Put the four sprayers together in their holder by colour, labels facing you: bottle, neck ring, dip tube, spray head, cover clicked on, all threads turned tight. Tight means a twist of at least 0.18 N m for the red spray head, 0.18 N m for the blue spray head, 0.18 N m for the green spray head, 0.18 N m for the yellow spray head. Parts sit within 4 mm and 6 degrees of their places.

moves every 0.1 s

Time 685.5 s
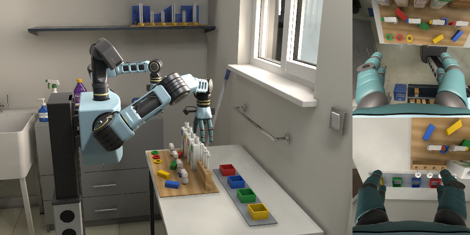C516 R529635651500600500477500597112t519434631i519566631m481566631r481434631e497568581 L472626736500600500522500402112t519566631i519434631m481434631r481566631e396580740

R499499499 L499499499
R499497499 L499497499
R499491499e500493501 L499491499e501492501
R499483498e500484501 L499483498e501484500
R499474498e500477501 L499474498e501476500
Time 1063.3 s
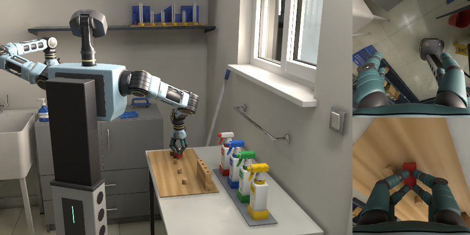C516 R502696757500600500591500459004t518489631i519510631m481511631r481490631e513609689 L327599770500600500595500470112t519566631i519434631m481434631r481566631e285555707

R511501502
R512500502
R510500501t501500500
R508499500
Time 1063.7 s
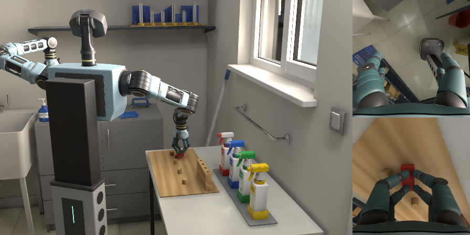C516 R505696758500600500591500459005t518489631i519510631m481511631r481490631e513609689 L327599770500600500595500470112t519566631i519434631m481434631r481566631e285555707

R505494500r500499500
R502487499t500494500i500506500m500506500r500493500
R500480499t500482500i500518500m500518500r500482500
R500477499t500481500i500519500m500519500r500481500
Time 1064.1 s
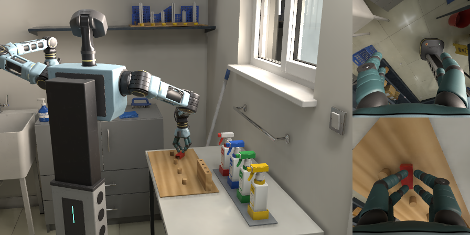C516 R506693758500600500591500459016t519483631i519515631m481515631r481484631e514607688 L327599770500600500595500470112t519566631i519434631m481434631r481566631e285555707

R500480499
R500486499
hold
Rr500499500
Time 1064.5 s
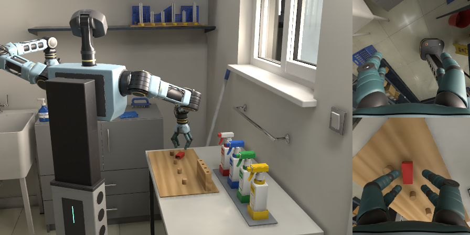C516 R506688758500600500591500459044t519470631i519529631m481530631r481470631e516605687 L327599770500600500595500470112t519566631i519434631m481434631r481566631e285555707

hold
R500499499
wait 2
R496506500
R491514500
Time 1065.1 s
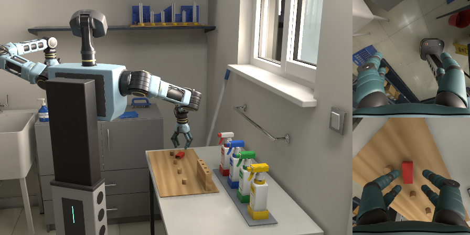C516 R506688758500600500591500459044t519470631i519530631m481530631r481470631e516605687 L327599770500600500595500470112t519566631i519434631m481434631r481566631e285555707

R491524500
R494529500
R498528499
R500522499501500499500
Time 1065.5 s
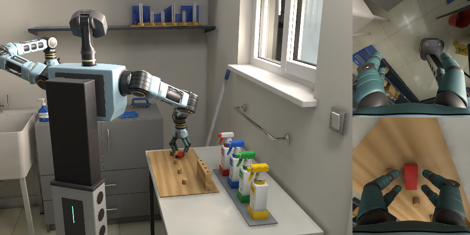C516 R504697759500600499591500459044t519470631i519530631m481530631r481470631e512609690 L327599770500600500595500470112t519566631i519434631m481434631r481566631e285555707

R500513499
hold
hold
Rt500505500i500495500m500495500r500505500
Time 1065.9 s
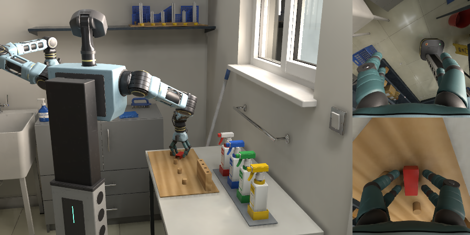C516 R504700759501600500591499459044t519470631i519530631m481530631r481470631e511610690 L327599770500600500595500470112t519566631i519434631m481434631r481566631e285555707

hold
R500500499t500505500i500495500m500495500r500505500
Rt500505500i500494500m500494500r500506500
Rt500505500i500494500m500494500r500506500
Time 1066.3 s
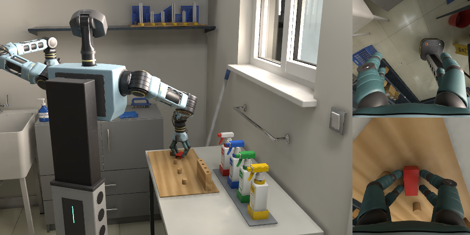C516 R504700759501600500591499459031t519476631i519524631m481524631r481476631e511611690 L327599770500600500595500470112t519566631i519434631m481434631r481566631e285555707

Rt500505500i500494500m500494500r500506500
Rt500505500i500494500m500494500r500506500
Rt500506498i500489497m500489497r500511497
Rt500520491i500469485m500470485r500530485
Rt500531483i500455469m500455469r500545469
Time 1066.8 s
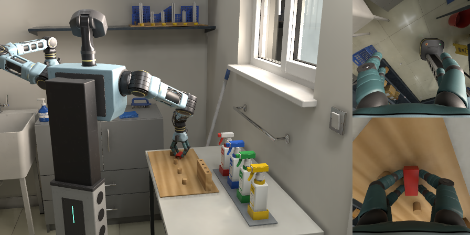C516 R504700759501600500591499459025t519480631i519520632m481520631r481480631e511611690 L327599770500600500595500470112t519566631i519434631m481434631r481566631e285555707

Rt500533481i500452463m500452464r500547464
hold
Rr500546465
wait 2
R501488498
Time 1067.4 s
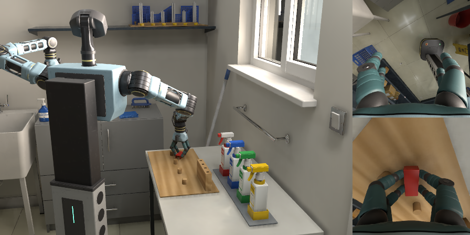C516 R504700759501600500591499459023t519481630i519520631m481520631r481481631e511611690 L327599770500600500595500470112t519566631i519434631m481434631r481566631e285555707

R502475497500501500500
R507455492500503500500
R514441486500506501500
R523433479500510500500
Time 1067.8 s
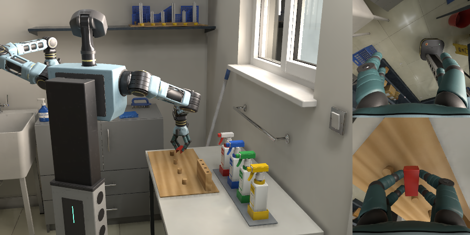C516 R505688757501600501590500456023t519481630i519520631m481520631r481481631e517605686 L327599770500600500595500470112t519566631i519434631m481434631r481566631e285555707

R530432472499514500500
R537436466499517500500
R542440462499520500500
R546446458499522501500
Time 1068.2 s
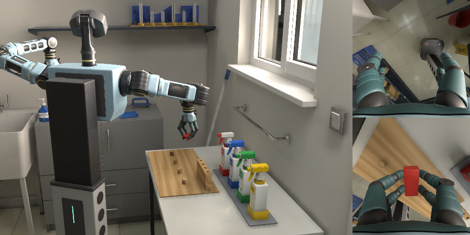C516 R517666747501600501581499441023t519481630i519520631m481520631r481481631e525594672 L327599770500600500595500470112t519566631i519434631m481434631r481566631e285555707

R548449456499523500500
R550453453499524500500
R552457452499524500500
R554461450499525500500
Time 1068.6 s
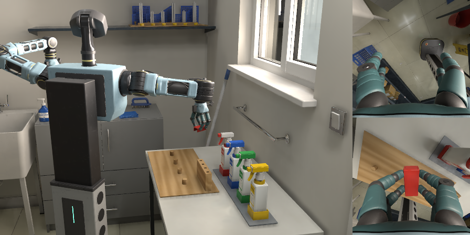C516 R533650732501600500562499421023t519481630i519520631m481520631r481481631e529585655 L327599770500600500595500470112t519566631i519434631m481434631r481566631e285555707

R555466450499526500500t499531483m500453464
R557473448500527500500
R556481449500526500500
R549491454500523499500
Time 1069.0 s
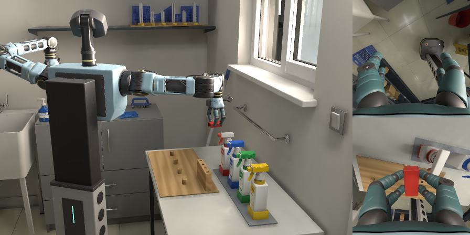C516 R552640715501600500535500406023t518481630i519520631m481520631r481481631e527579642 L327599770500600500595500470112t519566631i519434631m481434631r481566631e285555707

R540499463499519499500
R528504474499514499500
R518506483499509499500
R509506490
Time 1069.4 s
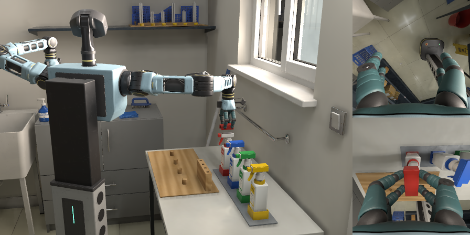C516 R563641704501600499517499401023t518481630i519520631m481520631r481481631e526577637 L327599770500600500595500470112t519566631i519434631m481434631r481566631e285555707

R503506495
R500505497
R499504499
hold
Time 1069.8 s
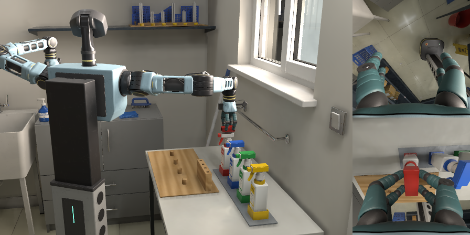C516 R564643703502600499515499401023t518481630i519520631m481520631r481481631e526576637 L327599770500600500595500470112t519566631i519434631m481434631r481566631e285555707

R499501500
hold
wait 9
R499500500
hold
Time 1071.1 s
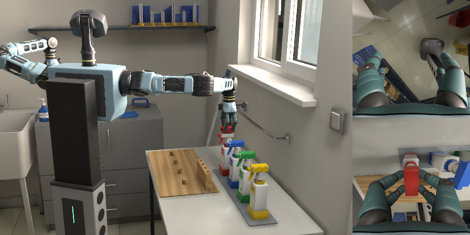C516 R564643703502600499516499401023t518481630i519520631m481520631r481481631e526577637 L327599770500600500595500470112t519566631i519434631m481434631r481566631e285555707

R499501500
R499502499
R499504499t500530484i500452463m500452463r500546466
R499505499
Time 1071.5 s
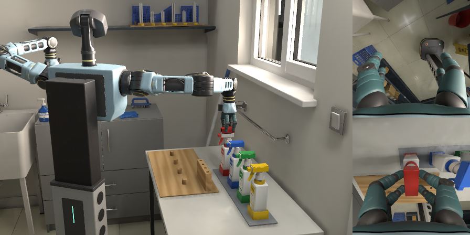C516 R564644703502600499516499401023t518481630i519520631m481520631r481481631e526577638 L327599770500600500595500470112t519566631i519434631m481434631r481566631e285555707

R499506499
R499507499
R499507499
R499507499
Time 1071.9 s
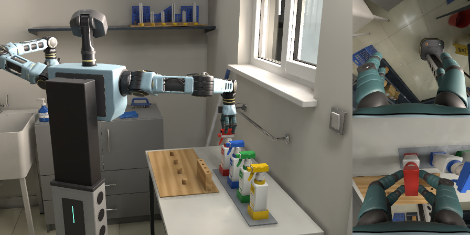C516 R564647703502600499516499401023t518481630i519520631m481520631r481481631e526577638 L327599770500600500595500470112t519566631i519434631m481434631r481566631e285555707

R499506499
R499506499
R499506499
R500506499
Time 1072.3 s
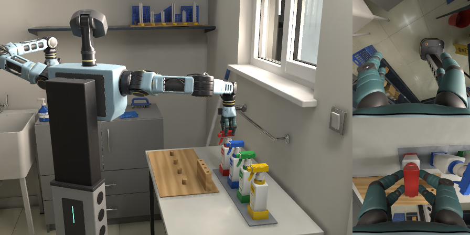C516 R564649703502600499516499401023t519481630i519520631m481520631r481481631e526577638 L327599770500600500595500470112t519566631i519434631m481434631r481566631e285555707

R500506499
R500506499
R500508499
R500509499
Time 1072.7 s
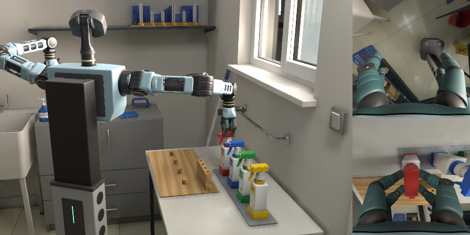C516 R564650703502600499516499401023t519481630i519519631m481520631r481481631e527578639 L326599770500600500595500470112t519566631i519434631m481434631r481566631e285555707

R501510500
R501510500
Rt500532482i500453464m500453465r500546465
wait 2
R501506500
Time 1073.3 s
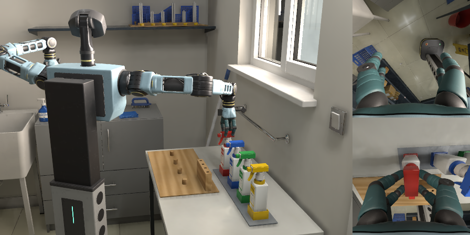C516 R564650703502600499516499401023t519481630i519519631m481520631r481481631e527578639 L326599770500600500595500470112t519566631i519434631m481434631r481566631e285555707

R501501500
R501499500
R501497500
hold
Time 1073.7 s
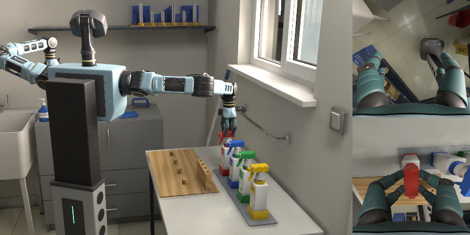C516 R564650703502600498516498401023t519481630i519519631m481520631r481481631e527578639 L327599770500600500595500470112t519566631i519434631m481434631r481566631e285555707

R500496499
hold
hold
R499499499
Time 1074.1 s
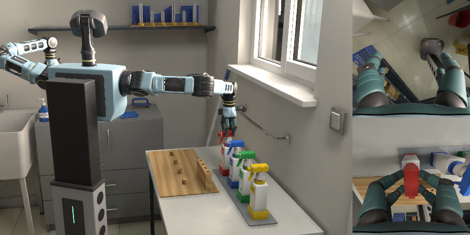C516 R564649703502600499516498401023t519481630i519519631m481520631r481481631e527578639 L327599770500600500595500470112t519566631i519434631m481434631r481566631e285555707

hold
hold
R499501499
R499502499t500525488i500461477m500461477r500538477
Rt500509497i500485495m500485495r500515495
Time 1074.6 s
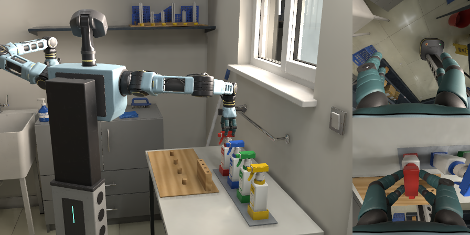C516 R564650703502600499516498401023t519481630i519520631m481520631r481481631e527578639 L327599770500600500595500470112t519566631i519434631m481434631r481566631e285555707

Rt500499500i500501500m500501500r500499500
Rt500497500i500503500m500503500r500497500
Rt500495500i500505500m500505500r500495500
Rt500494501i500506500m500506500r500494500
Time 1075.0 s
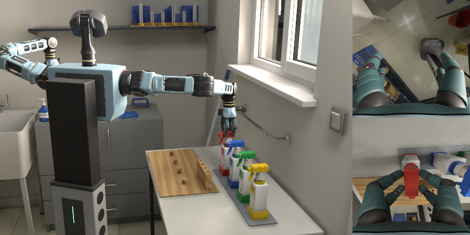C516 R564650703502600499516499401031t519476630i519524631m481524631r481477631e527578639 L327599770500600500595500470112t519566631i519434631m481434631r481566631e285555707

hold
Rt500498501i500503500m500502500
R499497499i500501500r500499500
R498487499
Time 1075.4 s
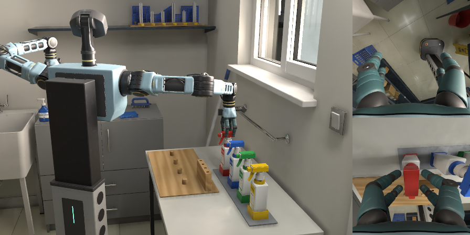C516 R564650703502600499516499401038t519473631i519527632m481527631r481473631e527578639 L327599770500600500595500470112t519566631i519434631m481434631r481566631e285555707

R495475498t500494500i500505500m500505500r500494500
R483461496t500489500i500511500m500511500r500489500
R469455493e494492479
R449459489e489490471
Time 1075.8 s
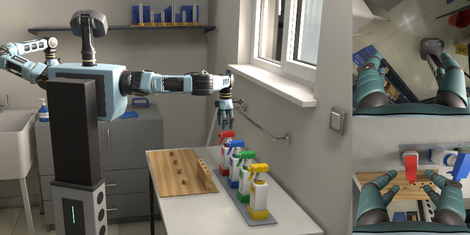C516 R558637702503600499516499401057t519463631i519536632m481536631r481464631e525575634 L327599770500600500595500470112t519566631i519434631m481434631r481566631e285555707

R435470486
R431482485
R438489486
R457494490
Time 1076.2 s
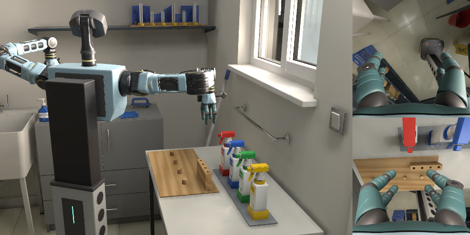C516 R536631698503600499516499401060t519462631i519538631m481538631r481462631e520571624 L327599770500600500595500470112t519566631i519434631m481434631r481566631e285555707

R475497495
hold
R496500499
hold
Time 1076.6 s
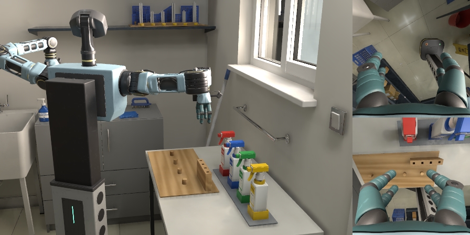C516 R532630698502600499516499401060t519462631i519538631m481538631r481462631e519570622 L327599770500600500595500470112t519566631i519434631m481434631r481566631e285555707

hold
hold
hold
hold
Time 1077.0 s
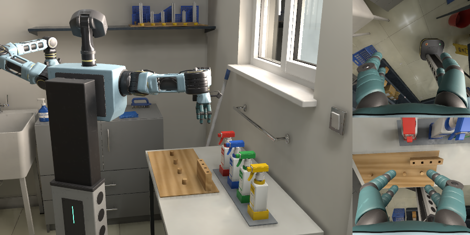C516 R532630698502600499516499401060t519462631i519538631m481538631r481462631e519570622 L327599770500600500595500470112t519566631i519434631m481434631r481566631e285555707

hold
hold
hold
hold
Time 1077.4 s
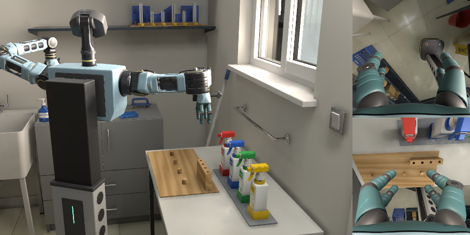C516 R532630698502600499516499401060t519462631i519538631m481538631r481462631e519570622 L327599770500600500595500470112t519566631i519434631m481434631r481566631e285555707

done
